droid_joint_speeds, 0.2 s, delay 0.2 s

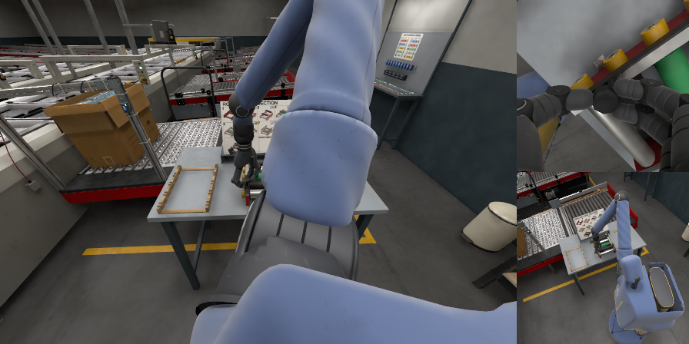R joints 7 134 -53 129 -33 13 -137, 311 -708 98, -1 0 -100, -37 -93 0, 20, tips 0 -22 157, 15 21 159, -15 21 159. Torso joints 671. Base. Head -74 37. Camera 77 -93 652, 22 -77 -60, -96 -28 0

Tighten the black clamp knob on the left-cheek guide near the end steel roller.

[0.10, -0.07, 0.02, -0.02, -0.16, 0.01, 1.82, 0.97, 0.000, 0.000, 0.000, 0.000, 0.000, 0.000, 0.000, 0.000, 0.000, 0.001, 0.000, 0.000, 0.00, 0.00, 0.00]
